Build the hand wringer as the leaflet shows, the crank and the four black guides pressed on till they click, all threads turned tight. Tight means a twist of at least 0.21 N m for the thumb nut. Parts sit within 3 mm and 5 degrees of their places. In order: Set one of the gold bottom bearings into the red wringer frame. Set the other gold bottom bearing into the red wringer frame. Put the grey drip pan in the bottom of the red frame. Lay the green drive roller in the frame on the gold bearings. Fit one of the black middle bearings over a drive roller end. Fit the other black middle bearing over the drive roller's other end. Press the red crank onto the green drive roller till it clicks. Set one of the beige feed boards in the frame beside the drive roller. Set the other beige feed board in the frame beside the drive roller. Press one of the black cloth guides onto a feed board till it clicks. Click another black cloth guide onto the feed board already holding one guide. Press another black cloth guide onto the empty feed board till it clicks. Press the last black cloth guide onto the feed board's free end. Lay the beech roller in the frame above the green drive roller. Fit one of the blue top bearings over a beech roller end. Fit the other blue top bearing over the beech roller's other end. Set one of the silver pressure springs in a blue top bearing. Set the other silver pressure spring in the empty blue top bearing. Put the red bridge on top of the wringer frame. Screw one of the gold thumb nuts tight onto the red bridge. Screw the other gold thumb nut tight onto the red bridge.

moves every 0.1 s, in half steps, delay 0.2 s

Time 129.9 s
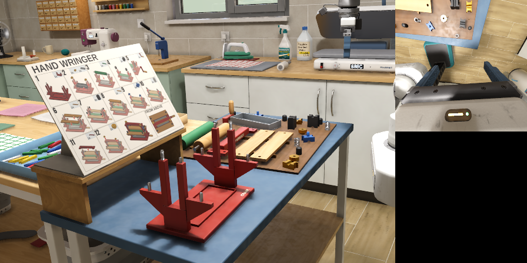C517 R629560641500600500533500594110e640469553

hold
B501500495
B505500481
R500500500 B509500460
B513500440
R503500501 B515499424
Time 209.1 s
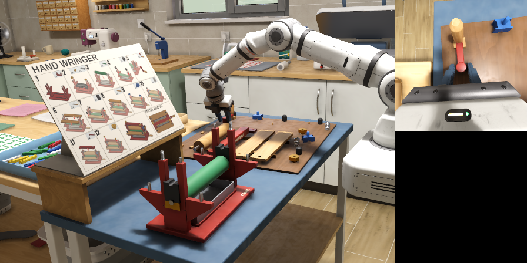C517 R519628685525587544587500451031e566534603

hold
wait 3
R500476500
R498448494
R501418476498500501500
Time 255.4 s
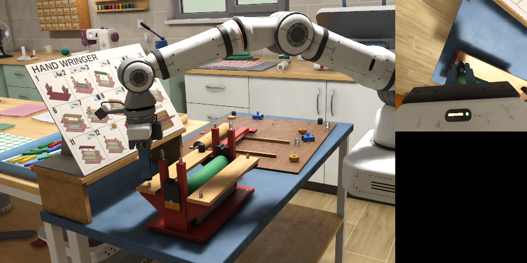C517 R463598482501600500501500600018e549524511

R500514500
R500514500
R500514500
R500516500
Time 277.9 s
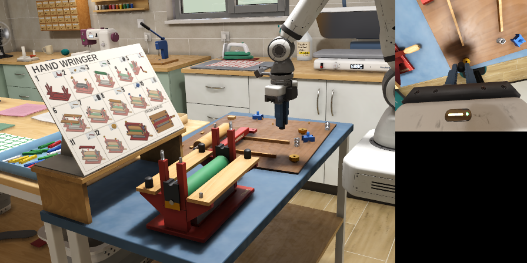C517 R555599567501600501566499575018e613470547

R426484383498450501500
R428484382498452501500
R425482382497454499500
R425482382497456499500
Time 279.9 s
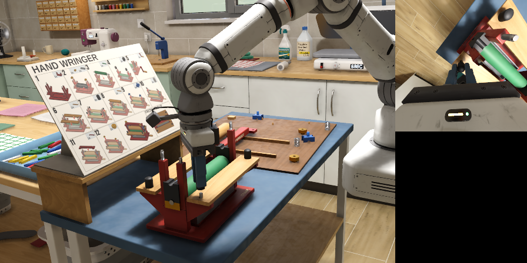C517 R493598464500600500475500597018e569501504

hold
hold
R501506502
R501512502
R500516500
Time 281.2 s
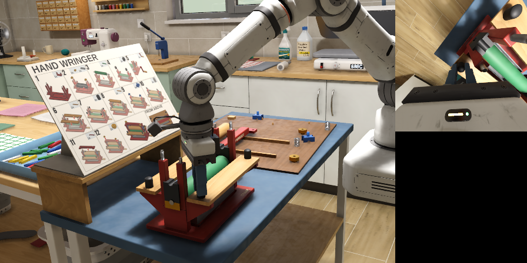C517 R493603464500600500475500597018e567502503

hold
hold
R500512500
R500502500
R500498500
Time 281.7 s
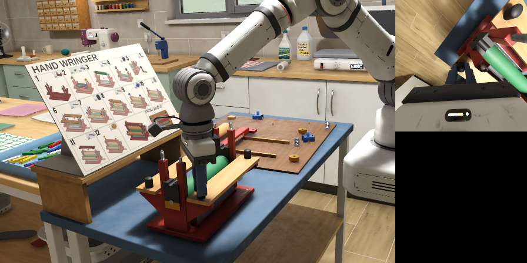C517 R493603464500600500475500597018e567503503

R500496500
hold
hold
R500496500500500500510
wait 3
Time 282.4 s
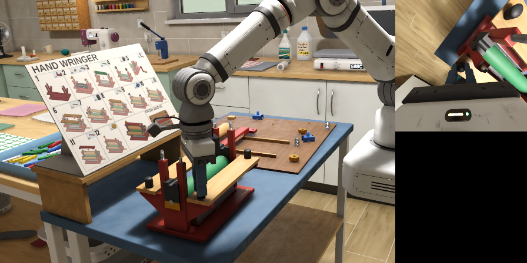C517 R493603464500600500475500597018e567502503

hold
R500500500
hold
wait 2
R501474504
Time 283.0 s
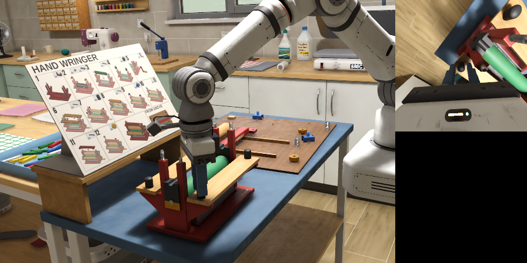C517 R493602464500600500475500597028e568502503

R499450517500500500529
R497448557
R494468600500498500500
R492486630500494500500
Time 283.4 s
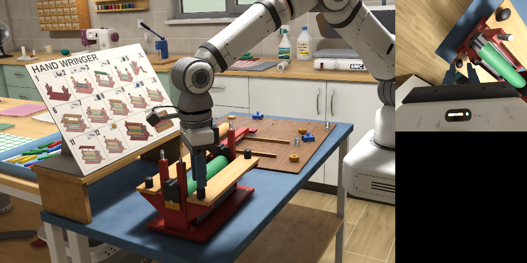C517 R493596466500600500475500597028e569500505

R491494640500490500500
R492500641500486500500
R492502641502482499500
R492502641502480499500
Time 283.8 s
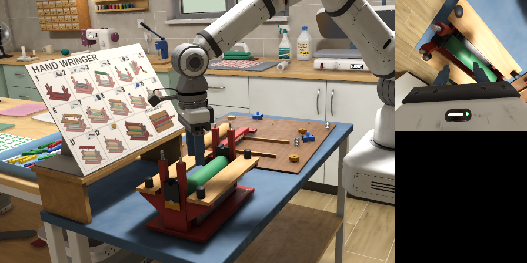C517 R491593492500600500470500595057e571493517

R494500640502478499500
R497500641500474500500
R500500639501472502500
R505500640501472502500
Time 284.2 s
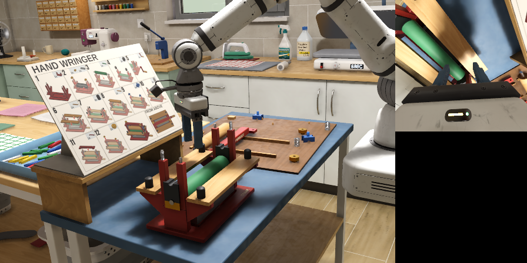C517 R489593521501600500456501590057e571491530

R508500640503470501500
R513500640502470499500
R519500638502470499500
R524500639500472500500
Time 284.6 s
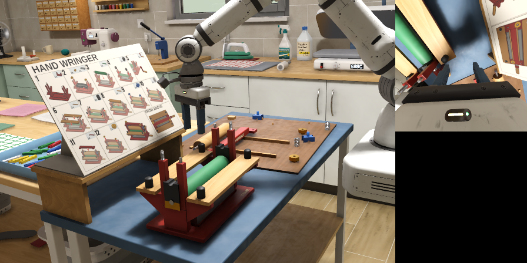C517 R490594550500600500438500579057e572489543

R529500639501472502500
R530500638500474500500
R534500636502476499500
R534502636502480499500
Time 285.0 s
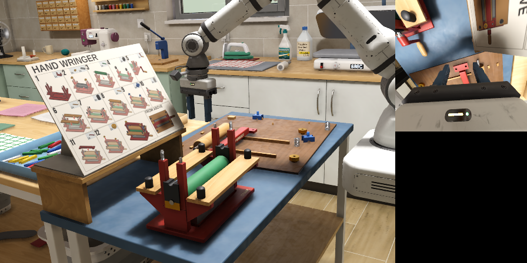C517 R495594579500600499424500565057e574489555

R534508636503482501500
R533520634502486499500
R531534628500488500500
R527562607
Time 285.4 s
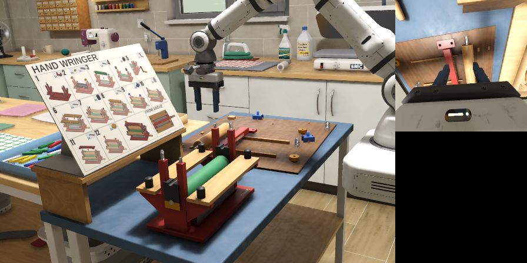C517 R502595607500600500415500553057e576492568

R519580581
R510580544
R504564517503500501500
R501536502
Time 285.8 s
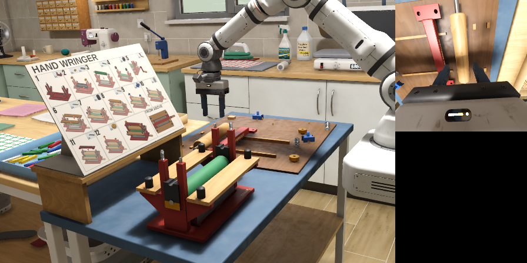C517 R506608627500600499413501550057e573500581

hold
hold
hold
hold
R496512491
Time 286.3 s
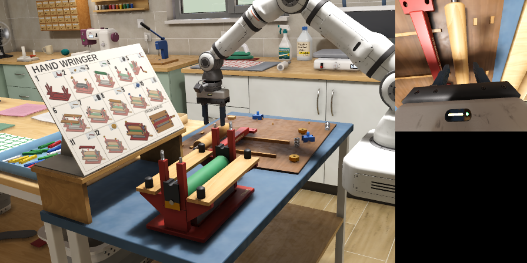C517 R507614628500600500413500550057e571504584

R492528481500498500500
R491544479
R493548486
R496544493
R498534497
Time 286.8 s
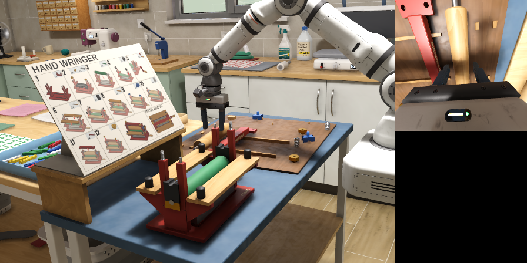C517 R505619625500600500413500549057e569506583

R500518500
hold
hold
R500500500499500498460
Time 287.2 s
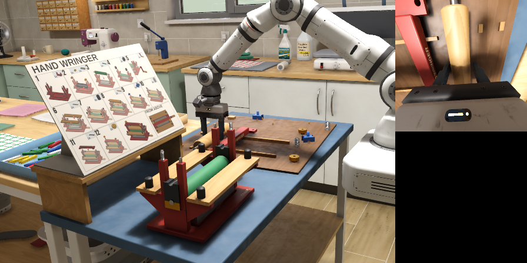C517 R505627624500600500413500549057e567510584

R500500500499500498460
R500500500500500500460
R502500499501500502460
R500498500500500500460
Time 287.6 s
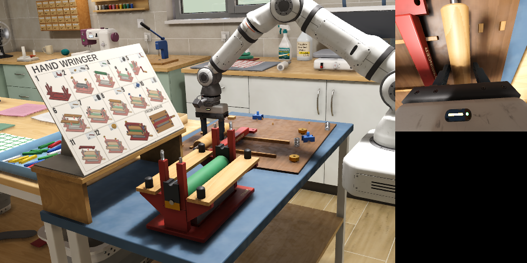C517 R505627624501600499413501549054e566510584

R500498500500500500490
R500498500500500500490
R500498500500500500490
hold
